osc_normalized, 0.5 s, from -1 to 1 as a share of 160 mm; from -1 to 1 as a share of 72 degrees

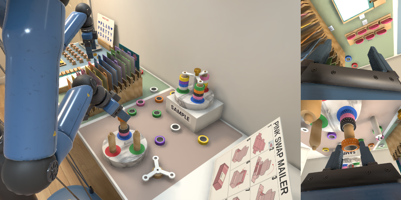R 298 -164 1007, 58 -7 -81, 12 99 0, 43. L 512 331 1049, 9 3 -100, 70 71 8, 94. Base. Camera -135 -709 1573, 60 55 -58, 68 -73 1

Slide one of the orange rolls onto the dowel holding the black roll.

[-0.003, 0.002, -0.254, 0.000, 0.000, 0.000, 0.18, 0.000, 0.000, 0.000, 0.000, 0.000, 0.000, -1.00, 0.000, 0.000, 0.000]
